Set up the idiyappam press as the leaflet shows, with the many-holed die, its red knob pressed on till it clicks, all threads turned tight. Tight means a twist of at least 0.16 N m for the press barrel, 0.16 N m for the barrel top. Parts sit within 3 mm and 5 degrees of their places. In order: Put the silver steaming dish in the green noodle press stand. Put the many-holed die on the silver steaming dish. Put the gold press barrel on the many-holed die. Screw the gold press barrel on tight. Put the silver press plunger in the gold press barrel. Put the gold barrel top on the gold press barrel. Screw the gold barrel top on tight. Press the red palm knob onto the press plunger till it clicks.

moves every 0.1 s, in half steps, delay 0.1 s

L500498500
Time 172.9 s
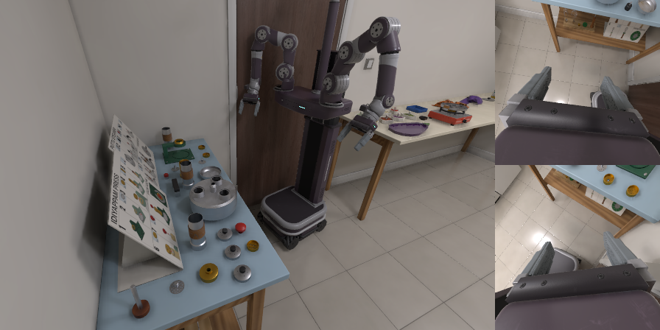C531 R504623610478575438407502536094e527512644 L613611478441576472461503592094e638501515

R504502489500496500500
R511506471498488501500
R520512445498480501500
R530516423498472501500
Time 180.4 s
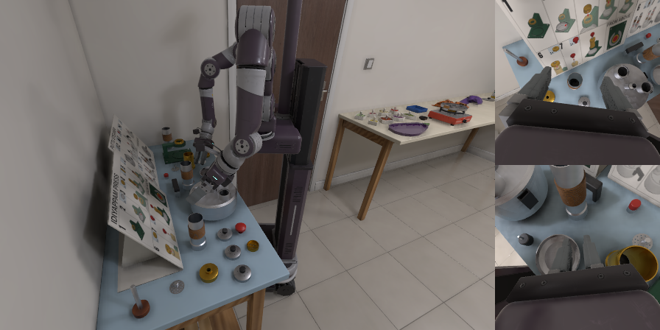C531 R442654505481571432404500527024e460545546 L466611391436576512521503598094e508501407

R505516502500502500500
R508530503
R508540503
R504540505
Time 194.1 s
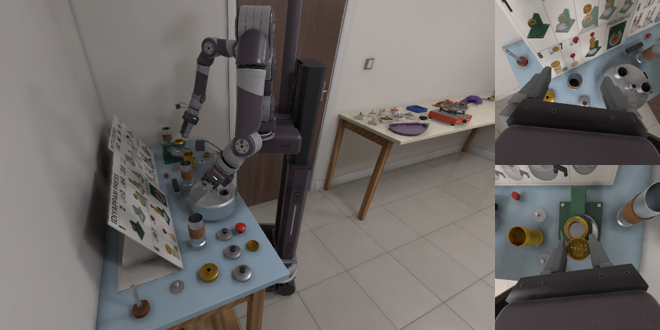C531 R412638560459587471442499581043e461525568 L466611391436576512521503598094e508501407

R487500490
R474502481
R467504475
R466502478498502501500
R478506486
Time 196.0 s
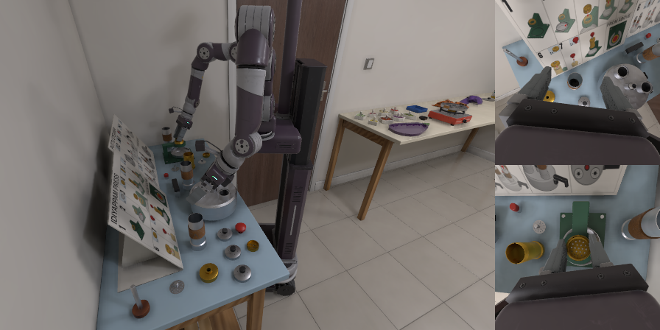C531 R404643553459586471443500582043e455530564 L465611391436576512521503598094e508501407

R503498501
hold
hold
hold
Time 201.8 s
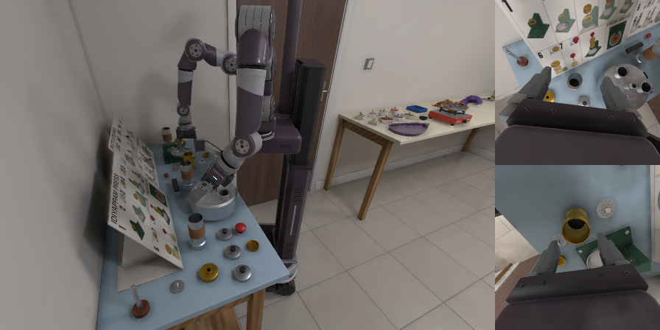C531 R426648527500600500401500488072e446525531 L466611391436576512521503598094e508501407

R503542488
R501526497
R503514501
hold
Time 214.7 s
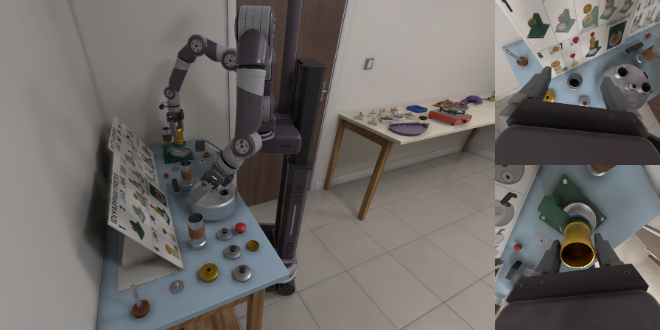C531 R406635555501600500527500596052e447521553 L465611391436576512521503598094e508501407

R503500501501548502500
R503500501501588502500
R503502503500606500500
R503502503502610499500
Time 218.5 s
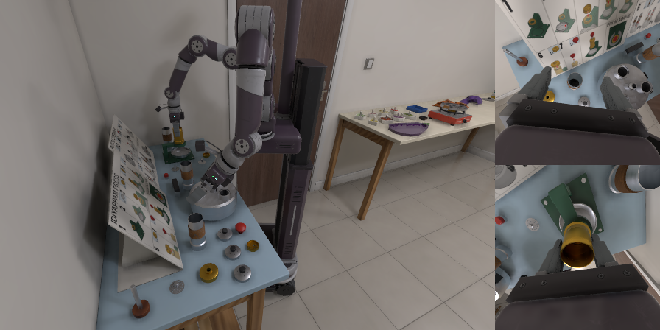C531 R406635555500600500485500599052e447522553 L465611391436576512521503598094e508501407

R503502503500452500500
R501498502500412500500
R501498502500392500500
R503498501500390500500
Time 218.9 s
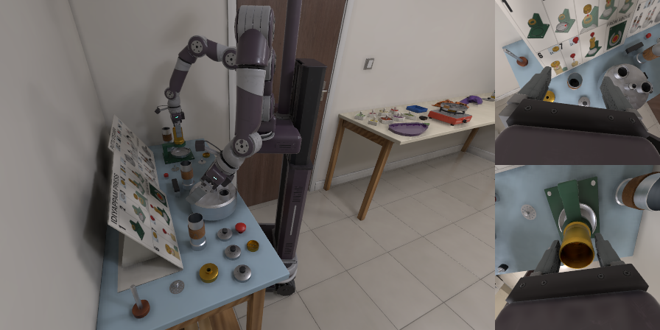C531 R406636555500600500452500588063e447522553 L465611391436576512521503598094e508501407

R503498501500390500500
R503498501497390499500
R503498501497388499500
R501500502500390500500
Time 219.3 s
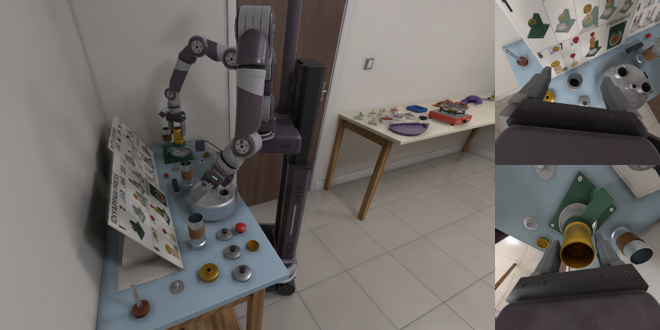C531 R406636555500600501406500533063e447523553 L465611391436576512521503598094e508501407

R501498502500390500500
R503498501499390498500
R503498501497390499500
R503500501498390501500
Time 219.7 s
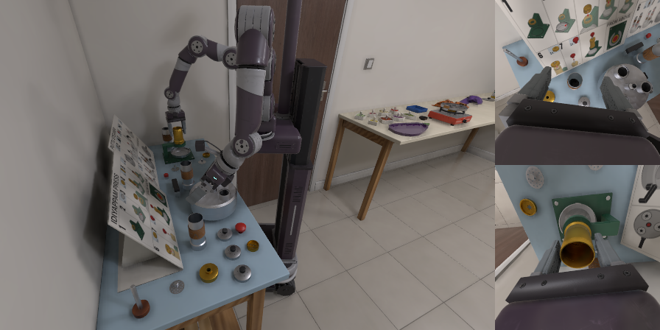C531 R406635555500600501418501443063e447523553 L465611391436576512521503598094e508501407

R501498502498390501500
R501498502500390500500
R503498501500390500500
R503498501500388500500
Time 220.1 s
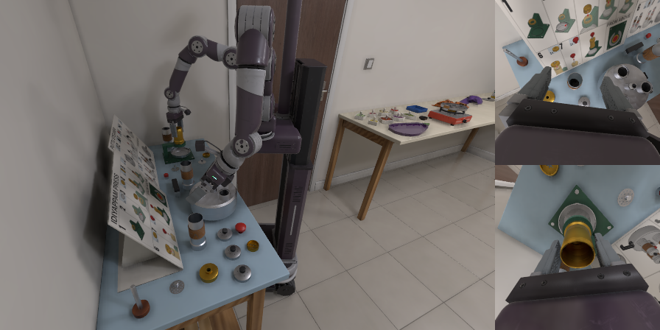C531 R406635555500600500486500401063e447523553 L465611391436576512521503598094e508501407

R503498503500388500500
R503498503500390500500
R503498501499390498500
R501498502499390498500
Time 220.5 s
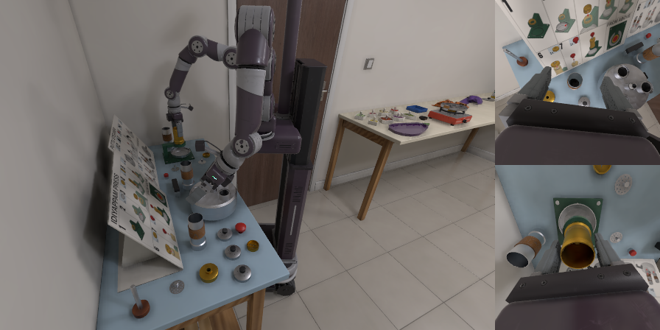C531 R406635555500600500565500424063e448522553 L465611391436576512521503598094e508501407

R501498502498390501500
R503498501498390501500
R503498501500390500500
R503498501500390500500
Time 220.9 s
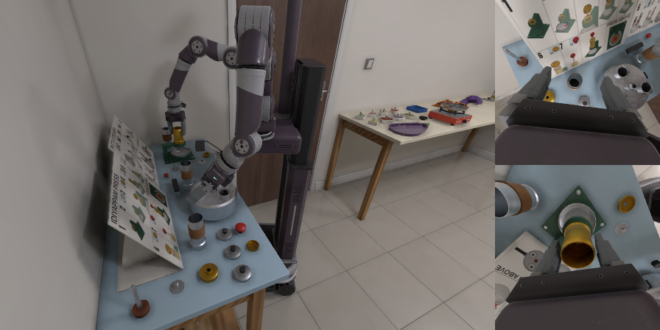C531 R406635555500600500600500497063e448523553 L465611391436576512521503598094e508501407

R503498501498390501500
R501498502498390501500
R501498502500390500500
R503498501500398500500
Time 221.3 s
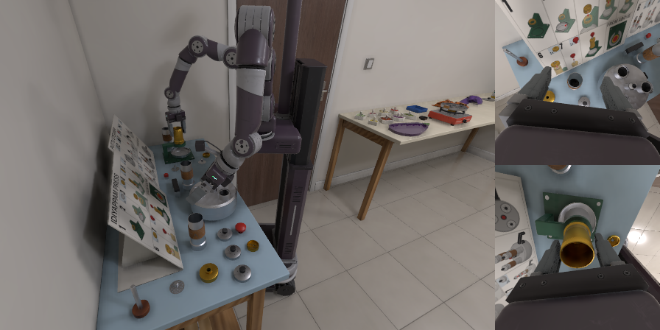C531 R406635555500600500570500572063e448523553 L465611391436576512521503598094e508501407

R503498501498436501500
hold
R501498502500498500500
hold
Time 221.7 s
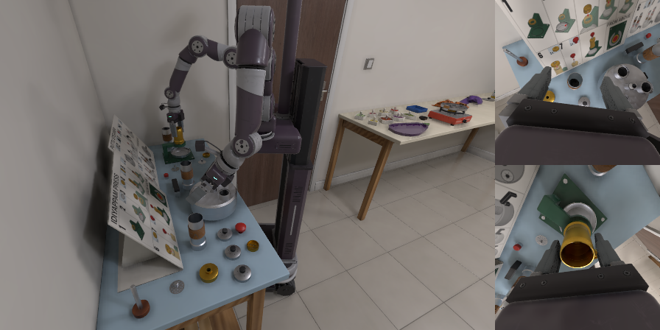C531 R406635555500600500527500596063e448523553 L465611391436576512521503598094e508501407

R501498502500500500500
hold
hold
R503500501500502500475
R503500501500510500500
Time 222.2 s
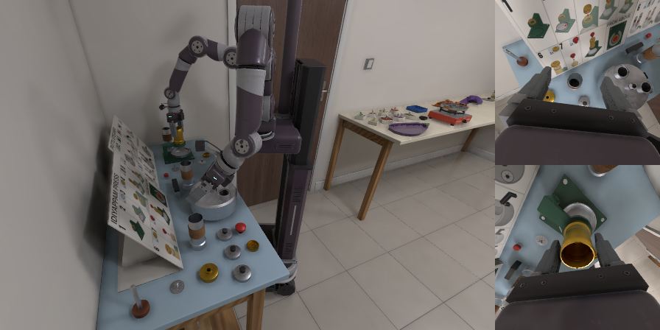C531 R406635555500600500527500596063e448523553 L465611391436576512521503598094e508501407

R503498501500546500500
R503498503500588500500
R503498503501608502500
R503498503501610502500
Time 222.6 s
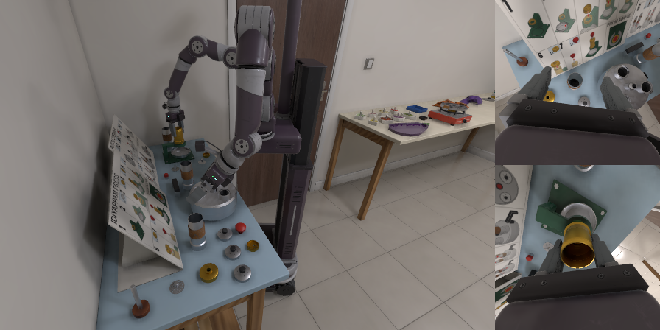C531 R406635555500600500558500581052e448523553 L465611391436576512521503598094e508501407

R503498501502610499500
R503498501502610499500
R503498501502610499500
R503498501502610499500
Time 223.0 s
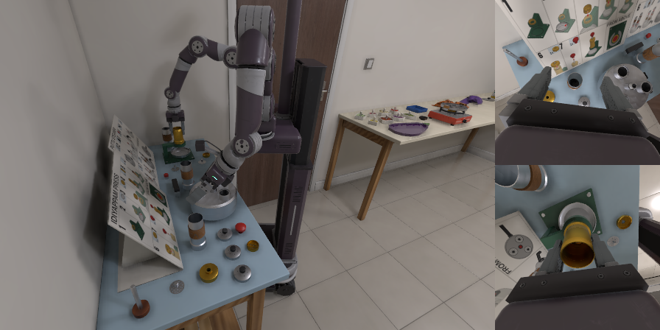C531 R406635555500600500598500522052e448523553 L465611391436576512521503598094e508501407

R503498503502610499500
R503498503502610499500
R503498501502610499500
R501498502502610499500
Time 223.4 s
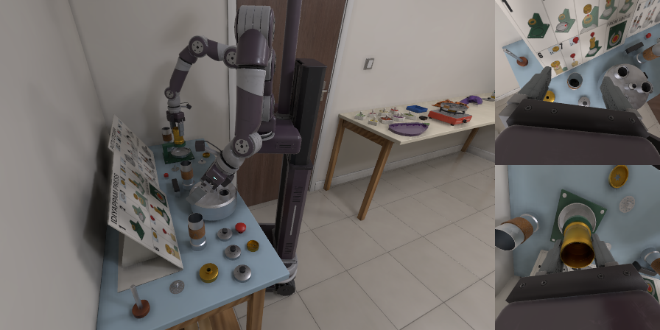C531 R406635555500600500575500434052e448523553 L465611391436576512521503598094e508501407

R501498502502610499500e493498499 Le501500502
R501498502502610499500
R501498502502610499500
R502498504502610499500
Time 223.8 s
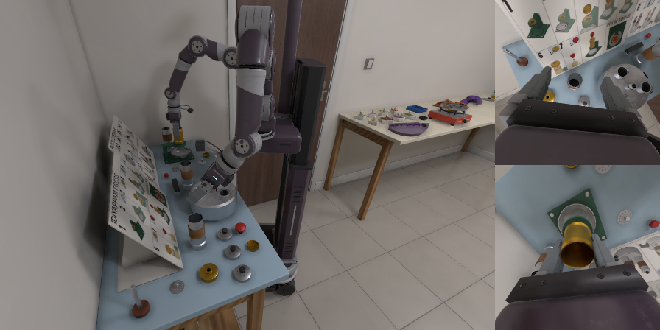C531 R406635555500600500502500400052e447522553 L465611391436576512521503598094e508501407

R502498504502610499500
R502498504502610499500
R502498504502610499500
R502498504502610499500
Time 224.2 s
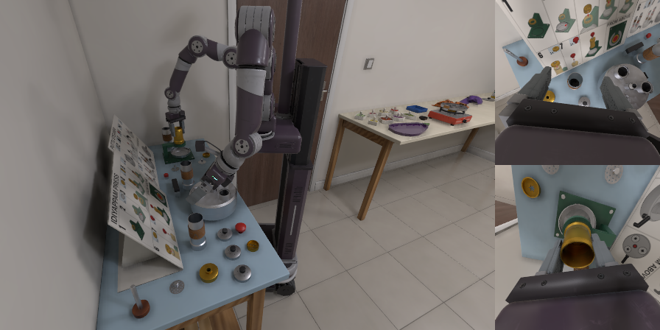C531 R406635555500600499427499432052e448522553 L466611391436576512521503598094e508501407

R502498504502610499500
R502498504502610499500
R502498504501610497500
R503498503501610497500
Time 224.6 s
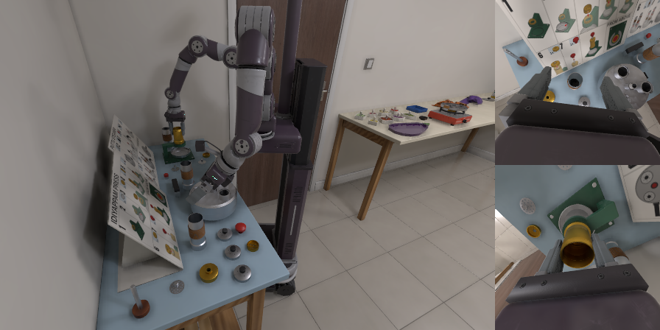C531 R406636555499600499400499498052e448523553 L466611391436576512521503598094e508501407

R503498503501610497500
R503498503501610497500
R503498503501610497500
R503498503501604497500
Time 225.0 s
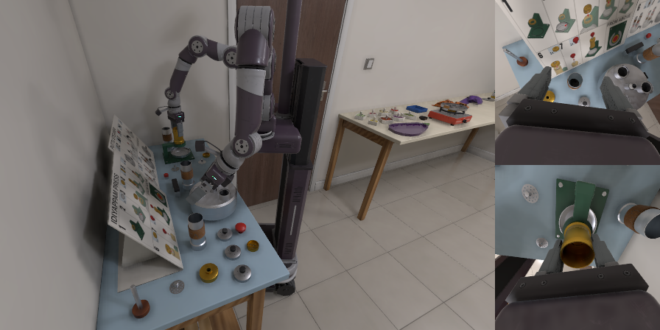C531 R406636555499600500439499580052e448523553 L465611391436576512521503598094e508501407

R503498503501564497500
R503498503501522497500
hold
hold
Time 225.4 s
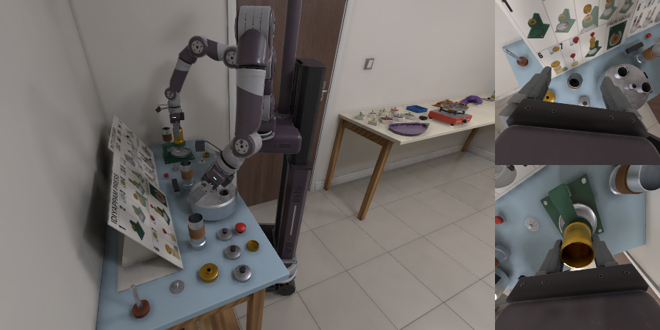C531 R406636555499600500484500599052e448523553 L465611391436576512521503598094e508501407

R503498503499500498511
R503498503499490498500
R503498503499452498500
R503500501499412498500
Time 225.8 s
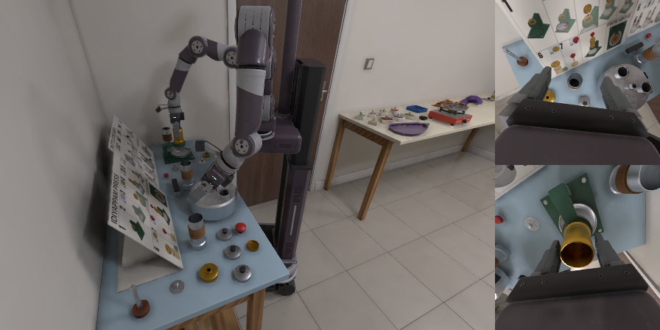C531 R406636555499600500482500598063e448523553 L465611391436576512521503598094e508501407

R503500501500392500500
R503498501500390500500
R503498501500390500500
R501498502497390499500
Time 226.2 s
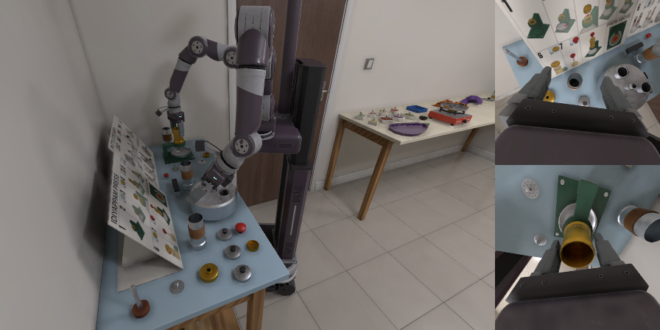C531 R406636555500600500421500561063e448523553 L465611391436576512521503598094e508501407

R501498502497390499500
R503498501500390500500
R503498501500388500500
R503498501498388501500
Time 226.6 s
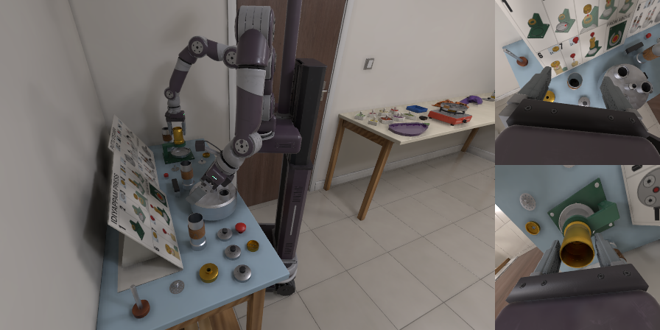C531 R406636555500600500402500482063e448523553 L465611391436576512521503598094e508501407

R501498502497390499500
R501498502500390500500
R503500501500390500500
R503500501500390500500
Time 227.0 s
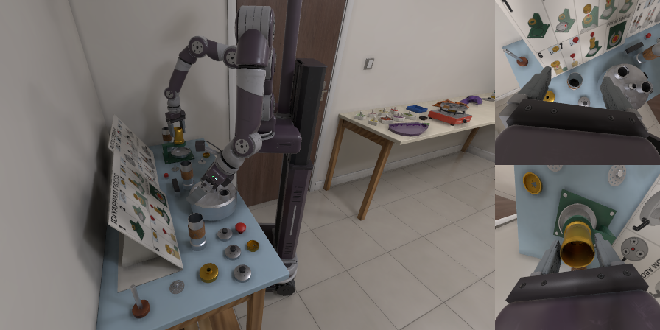C531 R406636555500600500448500415063e448523553 L465611391436576512521503598094e508501407

R503498501499390498500
R501498502499390498500
R502498504498390501500
R503498503498390501500
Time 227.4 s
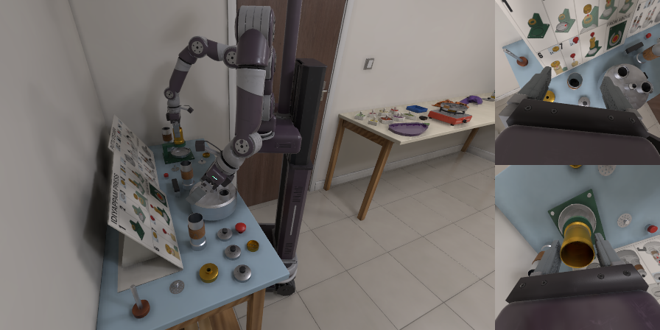C531 R406636555501600500528500404063e448523553 L465611391436576512521503598094e508501407

R503498501500390500500
R503500501500390500500
R503500501500390500500
R503498501498390501500
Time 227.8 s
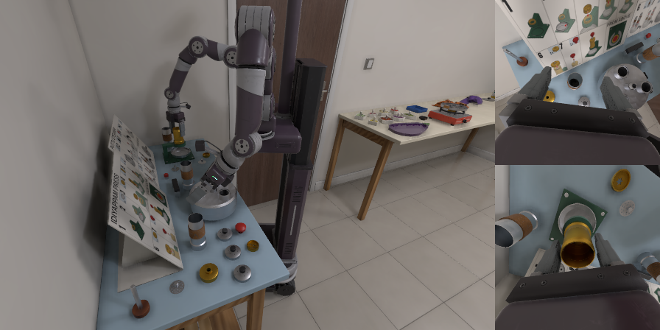C531 R406636555500600500590500456063e448523553 L465611391436576512521503598094e508501407

R501498502498388501500
R501498502500388500500
R503498501500390500500
R503498501500390500500e494496501 Le501500502
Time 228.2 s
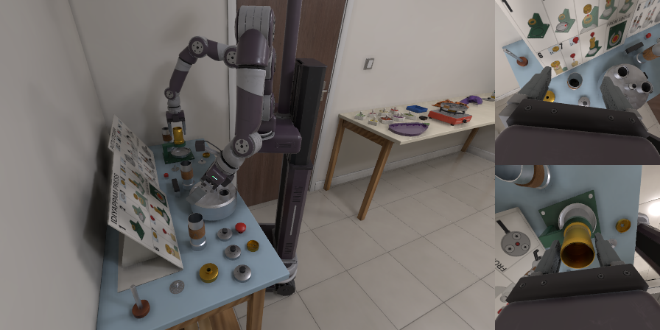C531 R406636555500600500596500528063e448523553 L465611391436576512521503598094e508501407

R503498501498390501500
R501500502498398501500
R502500504500436500500
R503498501
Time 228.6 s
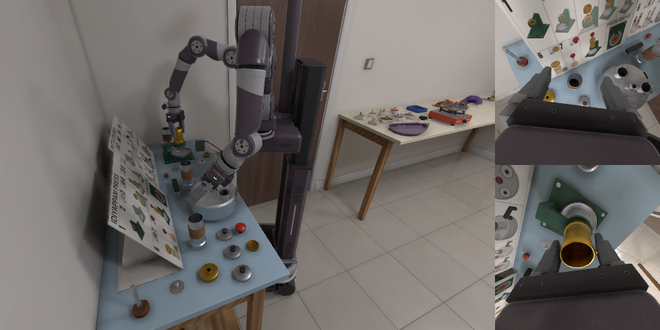C531 R406636555500600500544500590063e447523553 L465611391436576512521503598094e508501407

hold
R503498501500500500500
hold
R501498502500500500475
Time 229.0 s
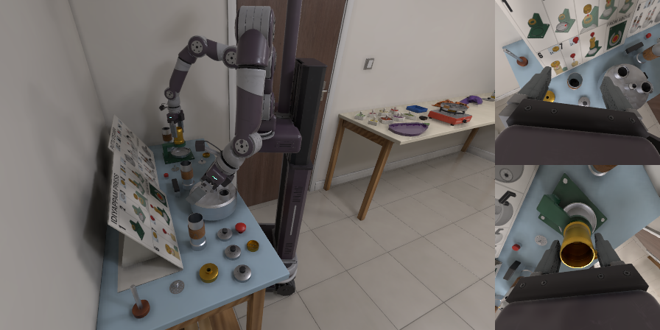C531 R406636555500600501526499597063e447523553 L465611391436576512521503598094e508501407

R501498502498502501500
R503498501498510501500
R503498501500548500500
R503498501500588500500
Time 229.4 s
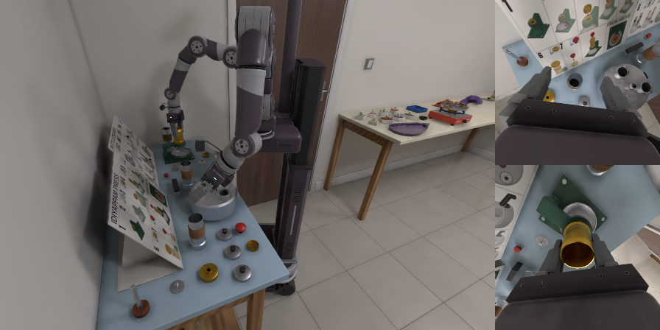C531 R406636555500600500529500596052e447523553 L465611391436576512521503598094e508501407

R503498503500606500500
R503498503500610500500
R502498504502610499500
R502498504502610499500
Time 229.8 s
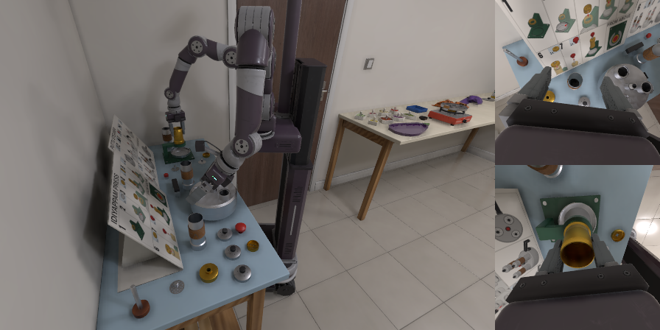C531 R406636555500600500591500542052e447523553 L465611391436576512521503598094e508501407

R502498504502610499500
R502498504502610499500
R503498503502610499500
R503498503502610499500
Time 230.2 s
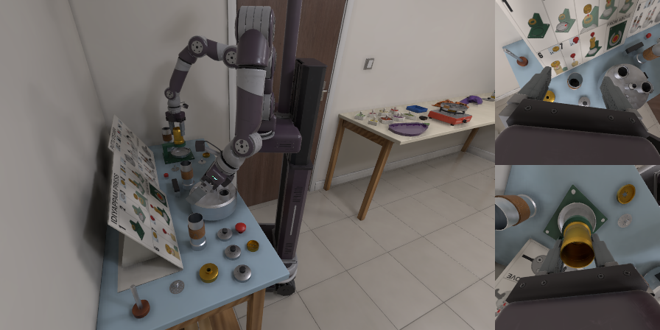C531 R406636555500600499592500461052e447523553 L465611391436576512521503598094e508501407

R503498503502610499500
R503498503502610499500
R503498503501608497500
R503498503501608497500
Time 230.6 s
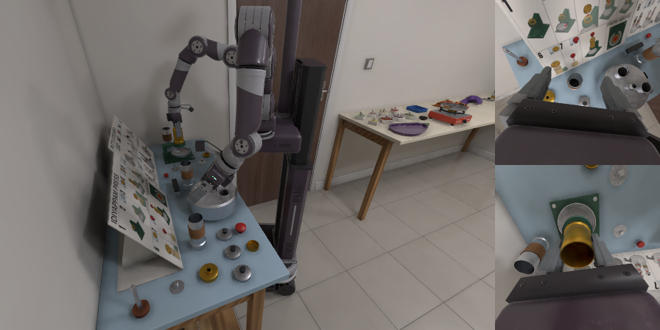C531 R406636555499600499533500406052e448523553 L465611391436576512521503598094e508501407

R503498503501610497500
R503498503501610497500
R503498503501610497500
R503498503501610497500
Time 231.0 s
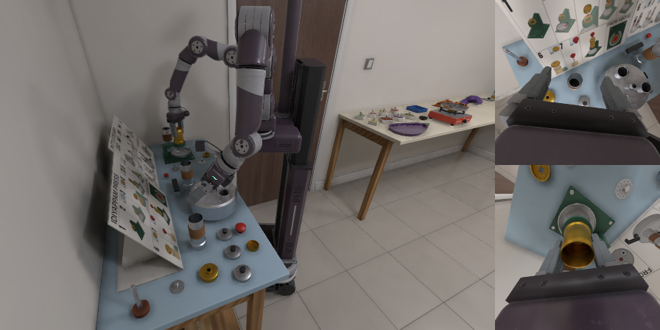C531 R406636555499600500453499412052e448523553 L465611391436576512521503598094e508501407

R503498503501610497500
R503498503501610497500
R503498503501610497500
R503498503501610497500
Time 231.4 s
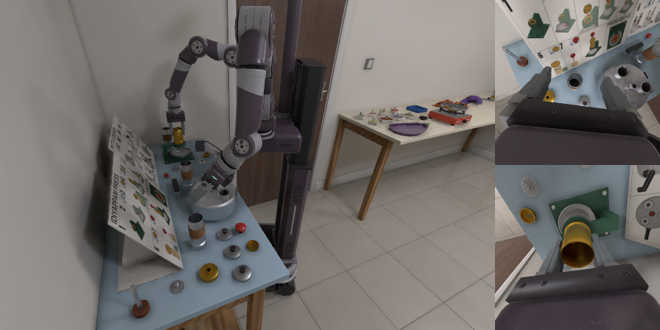C531 R406636555499600500406499466052e448523553 L465611391436576512521503598094e508501407

R503498503501612497500
R503498503499608498500
R503498503499586498500
R503498503499566498500
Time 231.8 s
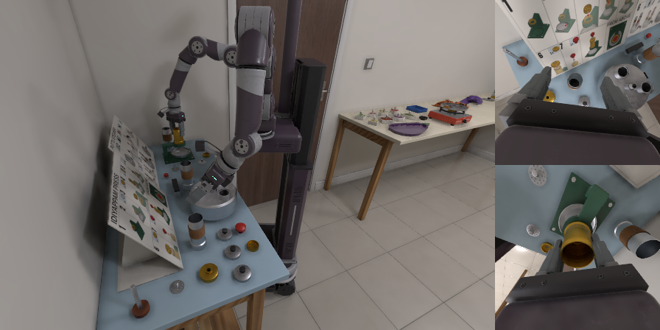C531 R406636555499600500415499553052e448523553 L465611391436576512521503598094e508501407

R503498503499558498500
R503498503499554498500
R503498503499542498500
R503498503499532498500
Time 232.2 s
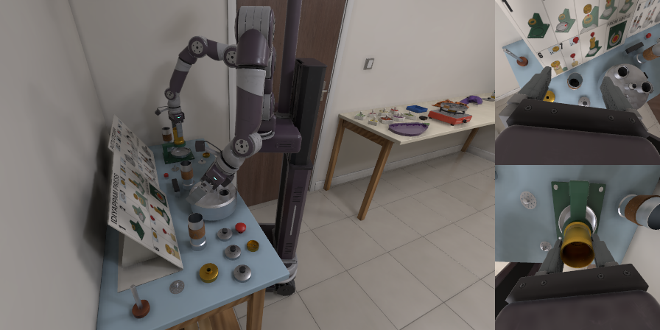C531 R406636555499600500445499583052e448523553 L465611391436576512521503598094e508501407

R503498503499530498500
R503498503499528498500
R503498503499516498500
R503498503499506498500
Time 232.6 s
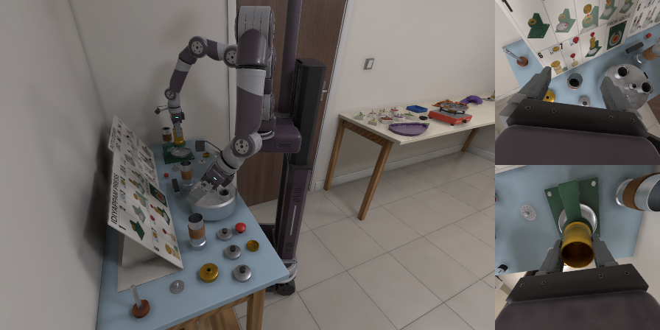C531 R406636555499600500462500592052e448523553 L465611391436576512521503598094e508501407

hold
hold
R503498503499502498515
hold
hold
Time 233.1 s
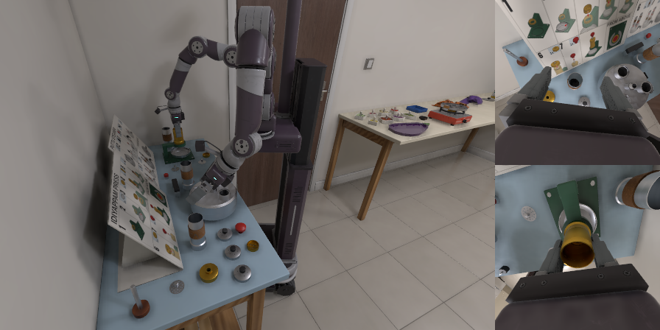C531 R406636555499600500463500593052e448523553 L465611391436576512521503598094e508501407

hold
hold
hold
R503476501 L492504486500496500500
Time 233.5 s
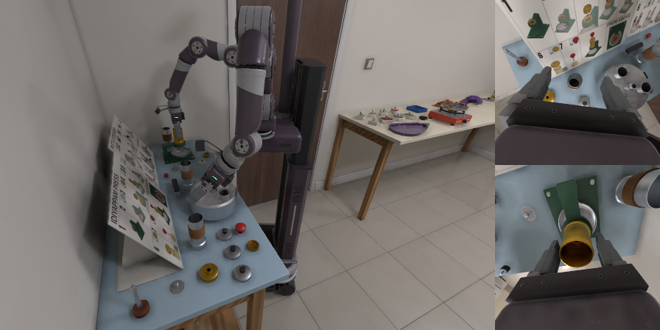C531 R406636555500600500464500593067e448523553 L465611391436576512521503598094e508501407

R505452502501500502500 L477510467499492498500
R521434513499500507500 L462516444501488497500
R541426523495502513500 L454520426501486497500
R560430537493504518500 L454522415501482497500
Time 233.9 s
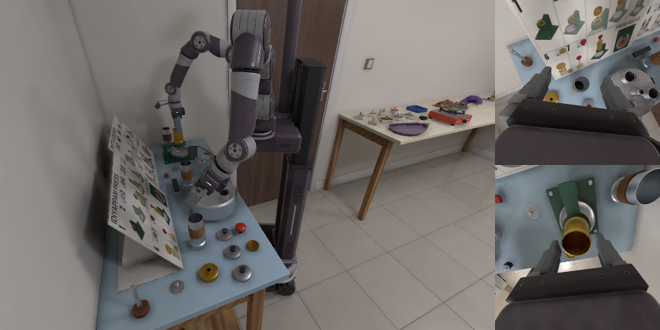C531 R408627556498600500464499593067e452516553 L460613384437577509516502599094e504504404

R575440546491504524500 L458522409500476496460
R581446549490504526500e589434533 L470522406499472494460e483520486
R582448551492504526500 L479524404499468494460e479536468
R582450551492504526500 L472532407500470496500
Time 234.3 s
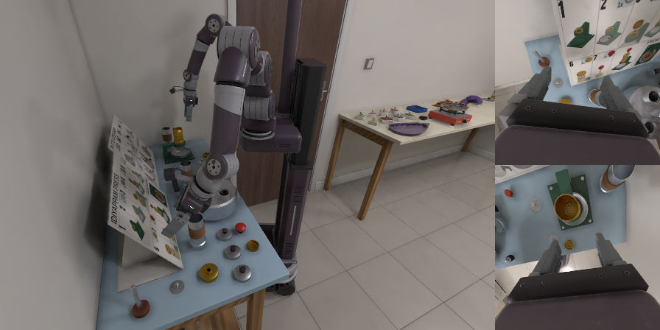C531 R420615563483598494466500594067e471500560 L452619368438579502503500600094e498512397

R581448549492504526500 L463542411500474496500
R580448548492504526500e609482495 L455546419498478496500
R577450547491504524500 L451546428498482496471
R570456544492504521500 L454540440498484496500
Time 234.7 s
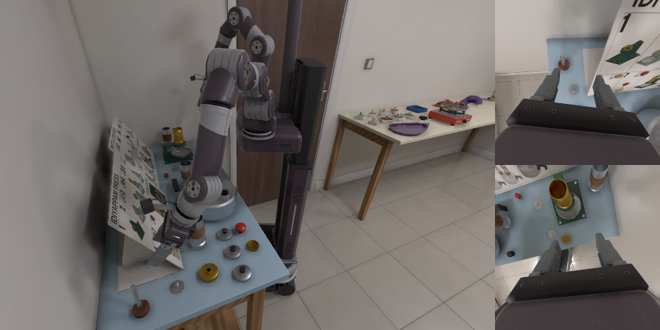C531 R439602575460591488469499595067e496494561 L444628346443582491482499598054e492524389

R558462538495504518500 L462530453497486497500
R538474527496502511500 L475518469497490499500
R523486516496500506500 L486510484497494499500
R511496510 L492504492497496499500
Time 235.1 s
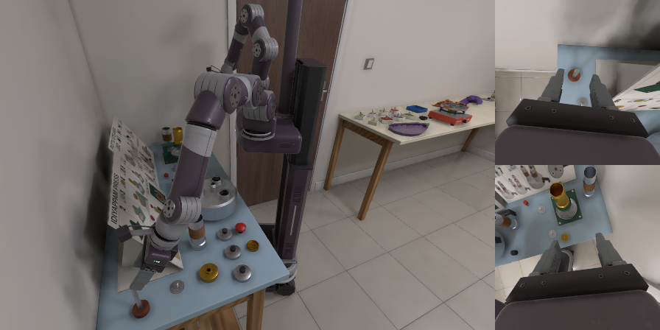C531 R451593583447584485472499596067e508492558 L436636336446583486473499596050e486535385

R505498507 L497500497
R502498504500500500500
L500498500
hold
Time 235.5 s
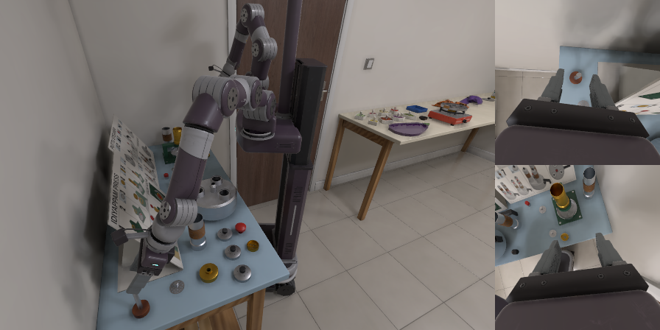C531 R453593584446583484472500596067e508491559 L435637334447583484472500596050e485536385

R502500504
hold
hold
hold
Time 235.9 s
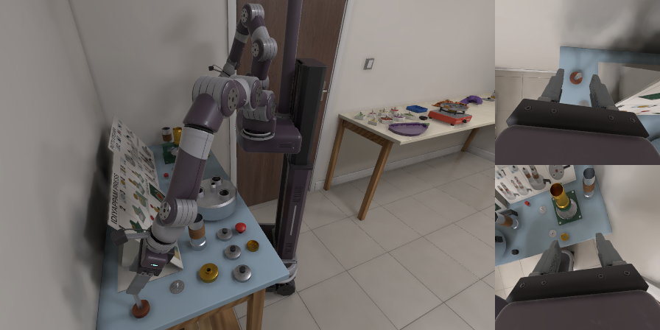C531 R453593584446583484472500596067e508491559 L435637334447583484472500596050e485536385

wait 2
L502496504
R499502503
L502496504
R502500504
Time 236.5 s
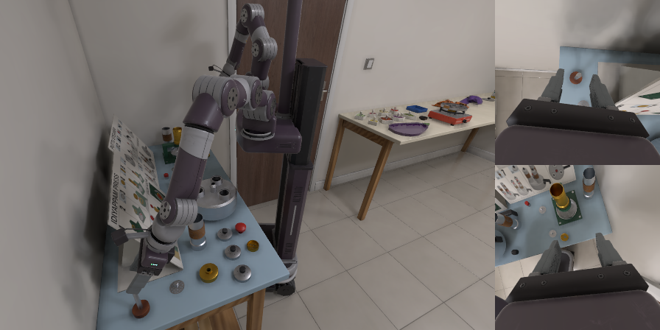C531 R453593584446583484472500596067e508491559 L435637335447583484472500596050e485536385

hold
hold
R501500502 L486514502501500502500
L472532501
